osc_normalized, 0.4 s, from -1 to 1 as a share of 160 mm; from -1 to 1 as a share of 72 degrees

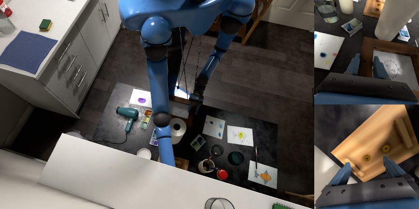R 651 -385 71, 1 1 -100, -39 92 0, 94. L 305 -27 66, 59 -49 -64, -64 -77 0, 39. Base. Camera 624 -462 1244, -36 18 -91, 41 91 2

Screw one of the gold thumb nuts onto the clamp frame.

[0.011, 0.016, -0.033, -0.004, 0.006, 0.006, -1.00, 0.000, 0.000, 0.000, 0.000, 0.000, 0.000, 1.00, 0.000, 0.000, 0.000]
